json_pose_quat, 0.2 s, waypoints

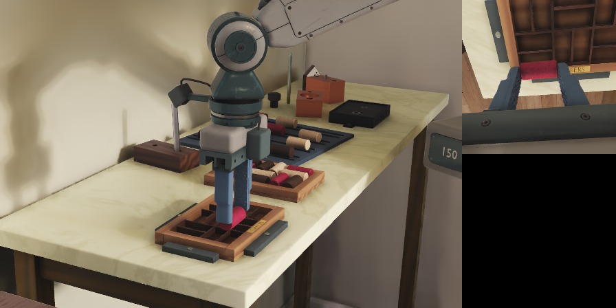R 688 -16 879, 0 0 -100, -88 -47 0, 43. Base. Camera 1238 738 1248, -56 -77 -30, -81 58 2
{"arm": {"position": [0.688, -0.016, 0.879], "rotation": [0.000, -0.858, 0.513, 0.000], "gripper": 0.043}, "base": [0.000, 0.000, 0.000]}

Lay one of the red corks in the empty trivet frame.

{"arm": {"position": [0.693, -0.017, 0.859], "rotation": [0.001, -0.859, 0.512, -0.001], "gripper": 0.037}}
